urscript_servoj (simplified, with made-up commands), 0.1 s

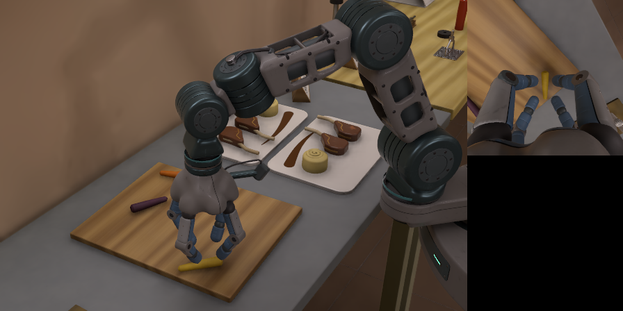R joints -11 -5 19 96 1 64 -41, 604 137 66, 0 0 -100, 55 84 0, 43, tips 0 -31 157, 31 0 158, 0 31 157, -31 0 158. Torso joints 551. Base. Camera 575 990 772, -2 -85 -53, -100 3 -1
servoj([-0.1837, -0.0949, 0.3383, 1.6768, 0.0101, 1.1238, -0.7237])
rq_move(187)
set_thumb([0.000, -0.031, 0.157])
set_index([0.031, 0.000, 0.158])
set_middle([0.000, 0.031, 0.157])
set_ring([-0.031, 0.000, 0.158])
set_torso([0.551])
set_base([0.000, 0.000, 0.0000])

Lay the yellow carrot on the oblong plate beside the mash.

servoj([-0.1831, -0.0957, 0.3505, 1.6928, 0.0092, 1.0955, -0.7222])
set_index([0.031, 0.000, 0.157])
set_ring([-0.032, 0.000, 0.157])
